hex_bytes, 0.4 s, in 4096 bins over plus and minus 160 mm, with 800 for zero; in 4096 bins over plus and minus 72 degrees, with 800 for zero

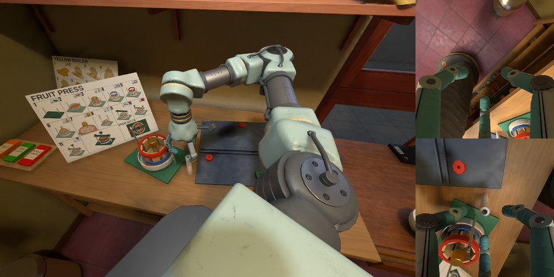R -75 433 354, 0 100 0, -50 0 -87, 64, tips 0 -40 147, 34 20 146, -35 20 147. L -531 364 -11, 0 100 0, -86 0 51, 60, tips 0 38 147, 33 -19 147, -33 -19 146. Base. Head -49 46. Camera 583, 0 72 69, 100 0 0

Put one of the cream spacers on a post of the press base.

8077FC8357FE8017F58F480081D8017EC7F380081A7F38007FD7FB7FD800800800935800800800800800800800800800800800800800800
